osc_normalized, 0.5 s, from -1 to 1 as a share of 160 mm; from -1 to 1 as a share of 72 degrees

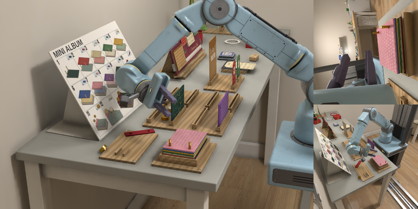R 457 315 116, -77 57 -27, 36 5 -93, 34. Camera 22 1585 683, 32 -87 -38, -94 -34 -2

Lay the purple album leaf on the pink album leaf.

[-0.224, -0.481, 0.270, -0.013, -0.272, -0.005, 0.06]
